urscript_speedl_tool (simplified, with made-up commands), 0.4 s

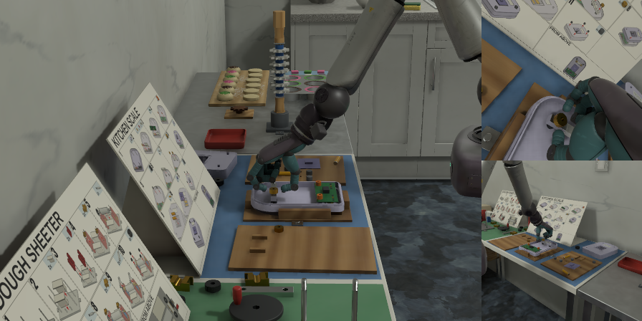R 57 598 1509, -4 100 1, -100 -4 6, 17, tips 17 25 107, 17 69 108, 7 44 74, -10 41 63, -22 40 58. Base. Camera 641, -1 33 94, 100 2 0

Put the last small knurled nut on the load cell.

speedl(in_tool([0.066, -0.005, -0.031, 0.01, 0.01, -0.22]), a=5)
rq_move(209)
set_thumb([0.000, 0.000, 0.000])
set_index([0.000, 0.000, 0.000])
set_middle([0.000, 0.000, 0.000])
set_ring([0.000, 0.000, 0.003])
set_little([0.000, 0.000, 0.000])
set_base([0.000, 0.000, 0.000])
